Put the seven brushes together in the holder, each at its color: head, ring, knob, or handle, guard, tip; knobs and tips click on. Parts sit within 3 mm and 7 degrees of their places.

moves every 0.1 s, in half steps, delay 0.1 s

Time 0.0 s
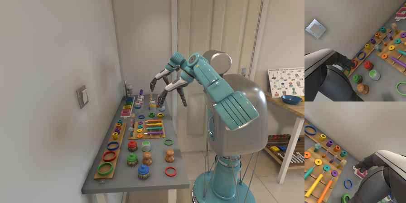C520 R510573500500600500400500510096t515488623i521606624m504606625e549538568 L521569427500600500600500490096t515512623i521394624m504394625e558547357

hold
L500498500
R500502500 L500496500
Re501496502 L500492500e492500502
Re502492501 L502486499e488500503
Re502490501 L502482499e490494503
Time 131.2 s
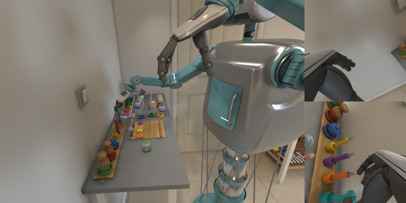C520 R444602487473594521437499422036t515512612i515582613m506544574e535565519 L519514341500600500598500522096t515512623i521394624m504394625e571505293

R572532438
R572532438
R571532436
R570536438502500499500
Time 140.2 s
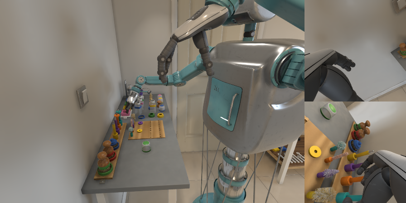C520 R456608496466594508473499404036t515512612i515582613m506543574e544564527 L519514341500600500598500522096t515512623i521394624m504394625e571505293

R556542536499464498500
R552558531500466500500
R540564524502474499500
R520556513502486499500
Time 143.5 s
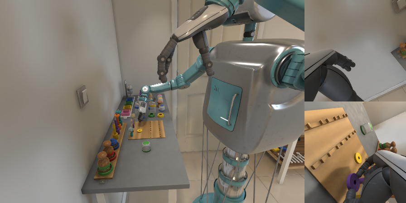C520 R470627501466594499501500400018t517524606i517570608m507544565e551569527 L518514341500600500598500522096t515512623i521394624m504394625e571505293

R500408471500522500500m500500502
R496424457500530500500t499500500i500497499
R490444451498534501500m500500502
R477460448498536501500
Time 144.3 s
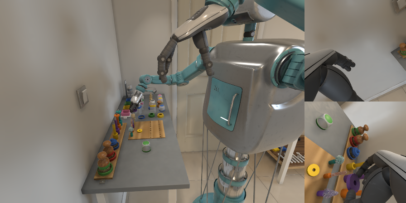C520 R463603485468594513463500407019t517523607i517570608m506544567e549564530 L519514341500600500598500522096t515512623i521394624m504394625e571505293

R412470453500534500500
R408472456500532500500
R410478455500530500500
R427494463500524500500
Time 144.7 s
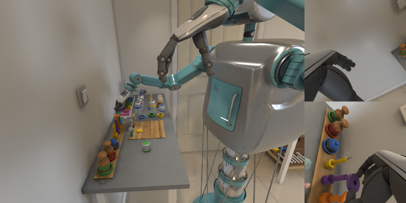C520 R442596474473594521438500421019t517523607i517569608m506544567e533566515 L518514341500600500598500522096t515512623i521394624m504394625e571505293

R454514478501516502500
R479522491
hold
R498504501
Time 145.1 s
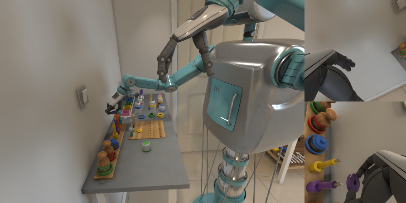C520 R434597469475594524431500428019t517523607i517569608m506544567e525565504 L518514341500600500598500522096t515512623i521394624m504394625e571505293

hold
hold
R502512499498502501500
R502522499498502499500
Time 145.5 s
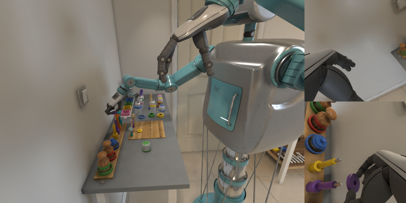C520 R434598469475594524431500428019t517523607i517569608m506544567e525565504 L518514341500600500598500522096t515512623i521394624m504394625e571505293

R502526499
R502526499
R502526501
R501520502
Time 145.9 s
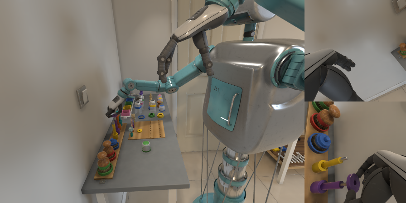C520 R434603469476594523430499428019t517523607i517569608m506544567e526567504 L518514341500600500598500522096t515512623i521394624m504394625e571505293

R500510500
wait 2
R500500500
hold
R500506500
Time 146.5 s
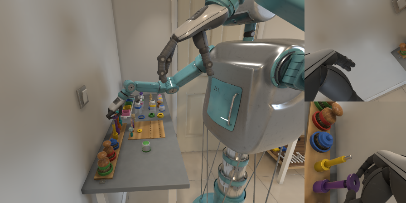C520 R434605469476594523430499428019t517523607i517569608m506544567e527568503 L519514341500600500598500522096t515512623i521394624m504394625e571505293

R500514500
R500520500
R500520500
R500514500
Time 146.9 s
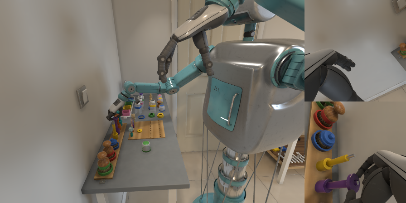C520 R434608469476594523430499428019t517523607i517569608m506544567e527568503 L519514341500600500598500522096t515512623i521394624m504394625e571505293

hold
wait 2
Ri500499500
R500500500500498500500t500500499i500499500
Rt500499500i500501500
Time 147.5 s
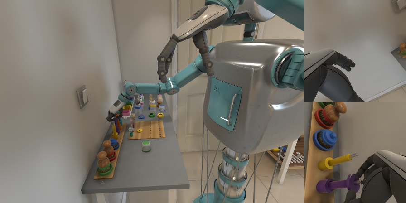C520 R434609469476594523430499428019t517523607i517570607m506544567e527569503 L519514341500600500598500522096t515512623i521394624m504394625e571505293

Rt500498500i500502500
Rt500497501i500503500
Rt500496500i500503500
Rt499497500i499504500m500500501
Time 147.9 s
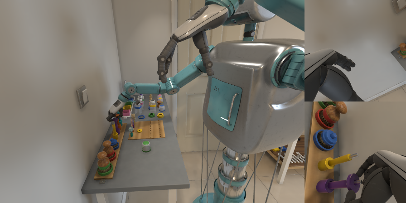C520 R434609469475594523431499428022t517521607i517572608m506544567e527569503 L519514341500600500598500522096t515512623i521394624m504394625e571505293

Rm500499504
R500490500t499497501i499505500m500499505
R500470500t499494505i499507506m500499505
R511466503500492500500i499506505m500500503
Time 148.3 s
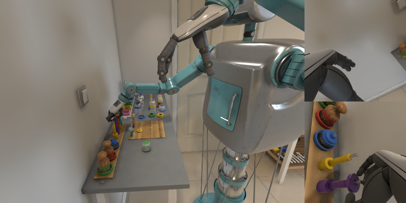C520 R434609469475594523431499428027t516518607i516576608m506543571e527569503 L518514341500600500598500522096t515512623i521394624m504394625e571505293

R534480509500478500500m500500502
R552500514500470500500t500498502i500501501
R556512515500466500500
R558518515500464500500
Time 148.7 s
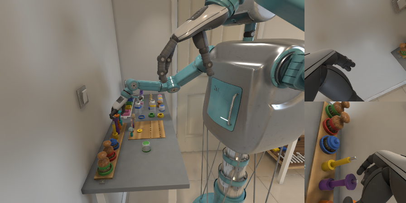C520 R440605471472594520441499419036t515512612i515582613m506543574e531568510 L518514341500600500598500522096t515512623i521394624m504394625e571505293

R558520515500462500500
R558520515500462500500
R559520516499464498500
R559522516499464498500e534500530
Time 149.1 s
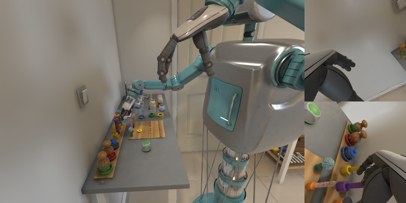C520 R452608473467594512465499406036t515511612i515582613m506543574e539568519 L519514341500600500598500522096t515512623i521394624m504394625e571505293

R556522515500464500500
R554532514500466500500
R552550514500468500500
R538558510499476498500
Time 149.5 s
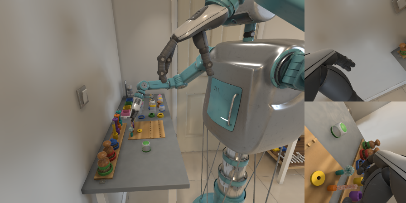C520 R463612476465594504487499401036t515511612i515582613m506543574e546568525 L519514341500600500598500522096t515512623i521394624m504394625e571505293

R520552505501486498500
R506536500
R502518499
hold
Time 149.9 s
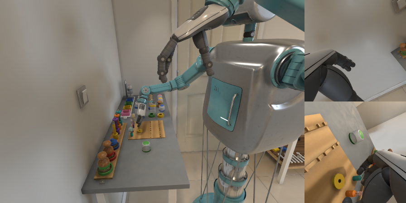C520 R470624478466594499502500400036t515511612i515582613m506543574e549570525 L518514341500600500598500522096t515512623i521394624m504394625e571505293

hold
hold
R499520496t500503496i500497496
R498542492t501505494i501495494
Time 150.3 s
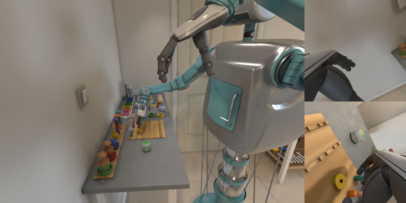C520 R470625478466594499502500400036t515511612i515582613m506543574e549570525 L519514341500600500598500522096t515512623i521394624m504394625e571505293

R499552488t501505495i501495495
R500548485t501504497i501496498
R501536489t501504499i501496500
R499522496501500502500t501505500i501495500
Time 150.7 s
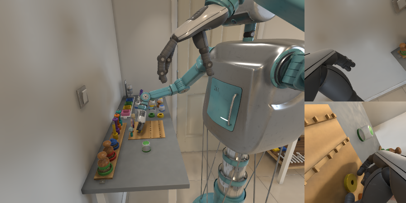C520 R470635475467594499502500400027t516517607i516576608m506543574e548574520 L518514341500600500598500522096t515512623i521394624m504394625e571505293

Rt500505500i500495500
Ri500495501
Rt500502500
Ri500495501
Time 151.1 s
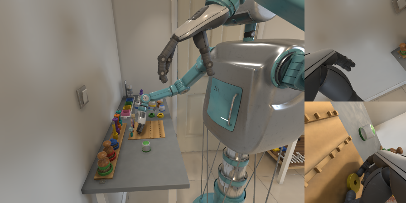C520 R469636474466594499502500400020t516522607i517571607m506543574e548575519 L519514341500600500598500522096t515512623i521394624m504394625e571505293

R501506504t500498500i500499500
Rt500501499i500497499m500500498
Rt500504498i501495498m500500497
Rm500500497
Rt501506499i501494499m500500497
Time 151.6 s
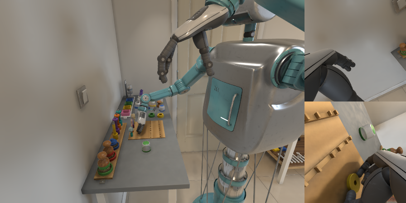C520 R469636475466594499502500400019t516523606i517569606m506543572e548575519 L519514341500600500598500522096t515512623i521394624m504394625e571505293

Ri501494499m500500497
Rm500500497
R501500504t501504499m500500497
R501496502t501503499i501496500m500500497
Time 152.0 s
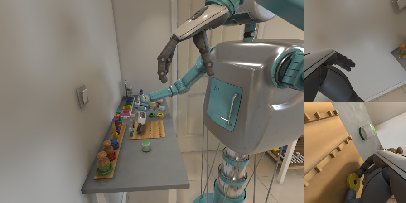C520 R469636475466594499502500400018t516523606i517569607m507543568e548575519 L519514341500600500598500522096t515512623i521394624m504394625e571505293

R502482501t500502500i500496500m500500497
R502464501
R504440501t499501499i500496499m500501499
R504418499t500501499
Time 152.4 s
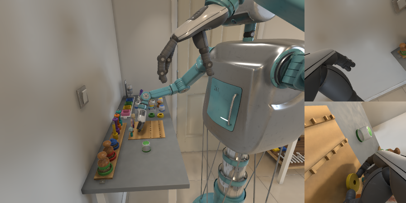C520 R470631475466594500502500400018t517523607i517569608m507543565e548574521 L519514341500600500598500522096t515512623i521394624m504394625e571505293

R496404495500506500500i501497499m500501501
R485400490498512501500
R470412482498520501500m500500502
R455432473499530498500i500497499
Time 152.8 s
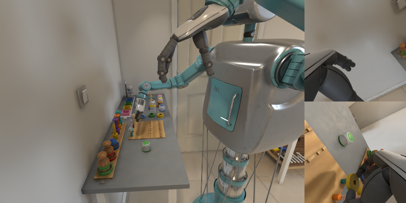C520 R468611474465594501496500400019t517523606i517570608m507544566e548568526 L519514341500600500598500522096t515512623i521394624m504394625e571505293

R445456468499534498500
R439472468500536500500
R439484468501536502500t499500500m500500501
R439486468501536502500
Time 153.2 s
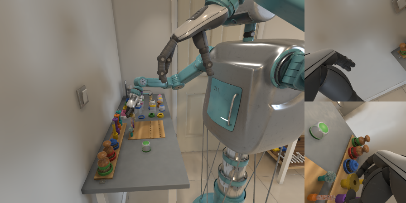C520 R456603467468594510471500404019t517523606i517570608m506544567e539567521 L518514341500600500598500522096t515512623i521394624m504394625e571505293

R441486467498536501500
R439486468498536501500t500501499
R439488468501536502500
R441488469501536502500
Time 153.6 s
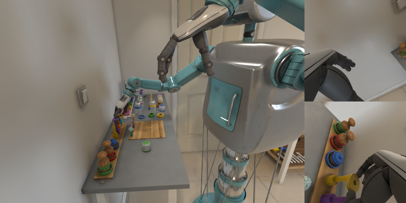C520 R444600461471594517447499415019t516523607i517569608m506544568e530568509 L519514341500600500598500522096t515512623i521394624m504394625e571505293

R451488473501530502500
R463492481501522502500
R478496490500512500500
R491498496500506500500
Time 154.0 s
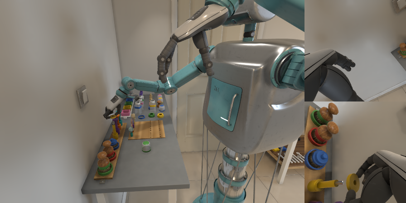C520 R434598456475594523431499427019t517523606i517569608m506544568e523567498 L518514341500600500598500522096t515512623i521394624m504394625e571505293

hold
hold
R504512499
R504522499
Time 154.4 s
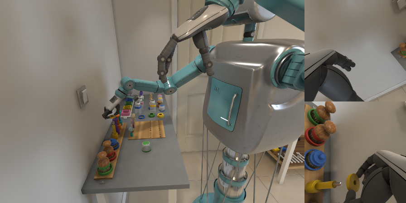C520 R434598456475594524430499428019t517523606i517569608m506544568e522566497 L519514341500600500598500522096t515512623i521394624m504394625e571505293

R504528499
R502526499
R502524499
R500520500
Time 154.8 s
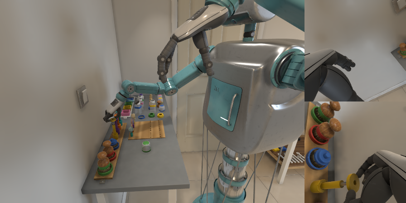C520 R434603456475594523430499428019t517523606i517569608m506544568e524568496 L519514341500600500598500522096t515512623i521394624m504394625e571505293

hold
R500504500
hold
hold
hold
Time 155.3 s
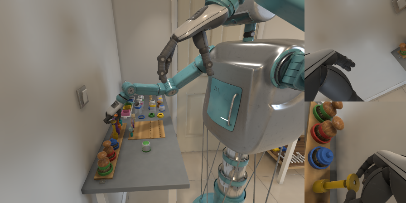C520 R434605456475594523430499428019t517523606i517569608m506544568e524569496 L519514341500600500598500522096t515512623i521394624m504394625e571505293

R500508500
R500516500
R500522500
R500518500
R500512500
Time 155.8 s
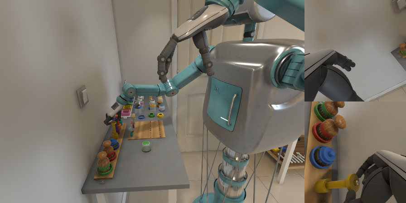C520 R434608456475594524430499428019t517523606i517569608m506544568e525570496 L519514341500600500598500522096t515512623i521394624m504394625e571505293

hold
hold
R500500500500498500500i500498499
Rt500501500i500499500
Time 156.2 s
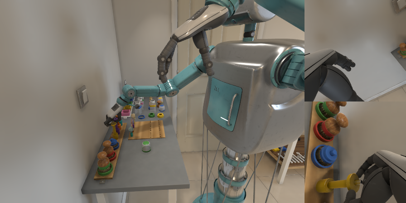C520 R434609456475594523430499428019t517523606i517569608m506544568e525570495 L519514341500600500598500522096t515512623i521394624m504394625e571505293

R500500500t500499500i500501500
Rt500498500i500501500
Rt500497500i500502500
Rt500497500i500502500
Rt499496500i499504500
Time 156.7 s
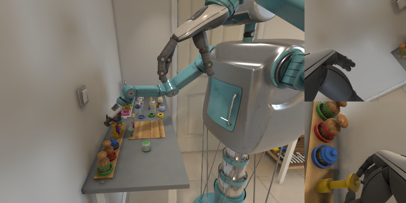C520 R434609456475594523431499428022t517520607i517571608m506544568e525570496 L519514341500600500598500522096t515512623i521394624m504394625e571505293

Rt499498500i499504500m500500503
R502490501m500499504
R504470501498502499500m500499505
R514462504493510498500
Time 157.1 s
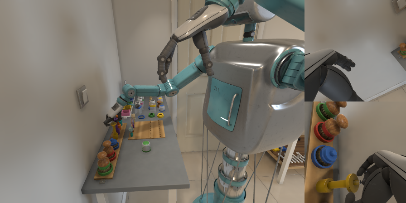C520 R435608456475594523431499428027t516518607i516575608m506544571e525570496 L518514341500600500598500522096t515512623i521394624m504394625e571505293

R527468509490522495500m500500502
R539484512487528491500m500500501
R541492511485530490500m500500501
R543498513483532490500
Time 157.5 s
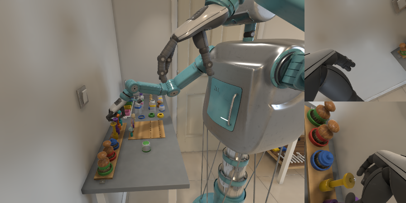C520 R441603457482597519420497440027t516518607i516576608m506543573e527571499 L519514341500600500598500522096t515512623i521394624m504394625e571505293

R543500513485532492500
R543502513485530492500
R541502513485530490500
R543508513485532490500
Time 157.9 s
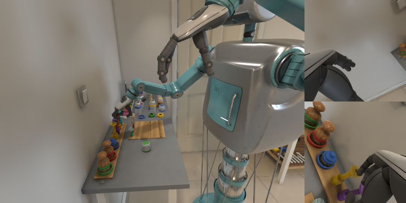C520 R451603460492599510409497460026t516518607i516576608m506543574e534576502 L519514341500600500598500522096t515512623i521394624m504394625e571505293

R543514511485532490500
R536500508487524491500
R521464507493514496500
R509432504498508499500
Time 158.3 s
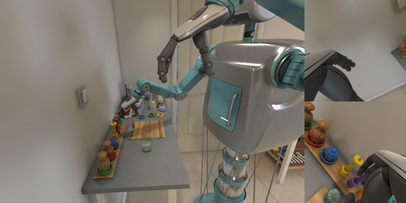C520 R459603462499600501402499479026t516518607i516576608m506543574e540580503 L519514341500600500598500522096t515512623i521394624m504394625e571505293

R502412501499502498500
R500418500
R500438500
R500464500
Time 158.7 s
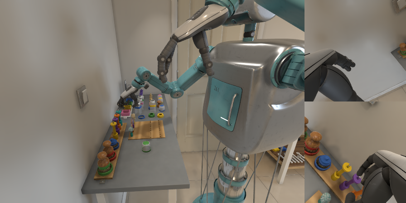C520 R460586462500600500402500481026t516518607i516576608m506543574e535576503 L519514341500600500598500522096t515512623i521394624m504394625e571505293

R500484500
hold
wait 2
Rt501499504i500503506m500500505
Rt503491513i501513514m499504522
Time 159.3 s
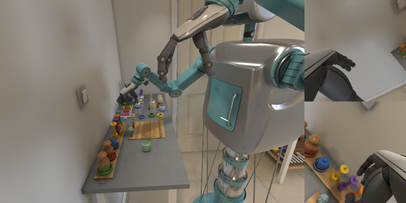C520 R460583462500600500402500480027t516518607i516576608m506543574e532574503 L519514341500600500598500522096t515512623i521394624m504394625e571505293

Rt501481517i503523516m498525543
Rt500474512i505525510m499549544
Rt500478505i505514504m499558529
Rt499488500i505506500m502539509
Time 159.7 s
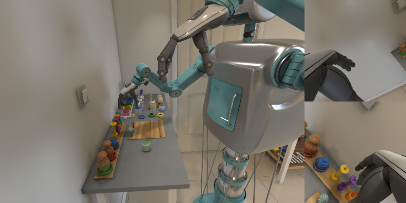C520 R460583462500600500402500480077t517497624i519602625m504574621e532574503 L519514341500600500598500522096t515512623i521394624m504394625e571505293

Rt498495499i504502500m502522501
hold
hold
R500516500t499507501i500497501m500497500
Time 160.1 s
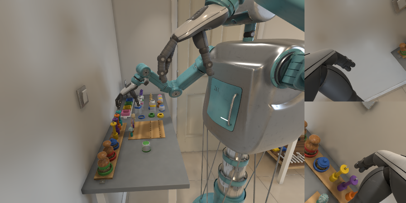C520 R460583462500600500402500480096t516488623i524604625m506606625e532574503 L519514341500600500598500522096t515512623i521394624m504394625e571505293

R500536500t500512502i500492501m500490500
R499558498t500516501i500489500m500488500
R499574498t500513500m500488500
R500582500t500511500i500496498m500488500
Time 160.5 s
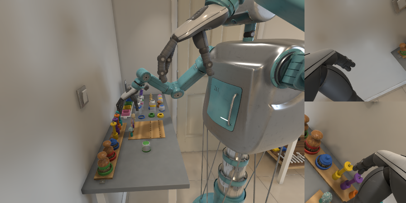C520 R460592462500600500402500480078t515502625i524594627m506596625e535576503 L519514341500600500598500522096t515512623i521394624m504394625e571505293

R501578502t500505500i500494499m500488500
R501560502t500506500i500489500m500494500
R500540500t500508500i500498500m500501500
R499520498t500502500i500499500m500498500
